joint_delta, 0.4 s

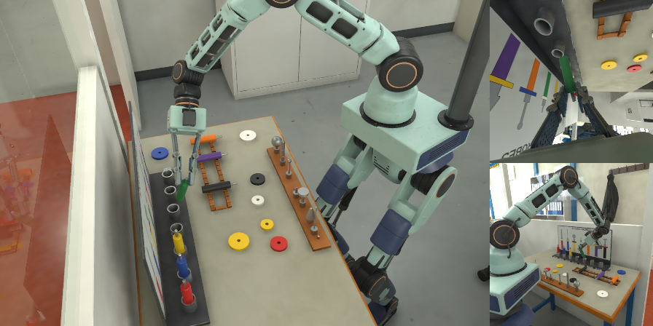R joints 37 49 -3 92 63 64 24, 581 -167 150, 46 63 -63, -88 38 -28, 20. Torso joints 335. Base. Camera 891 630 946, -39 -63 -67, -83 56 -4

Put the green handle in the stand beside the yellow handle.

R512527536513600496581480 B500500500
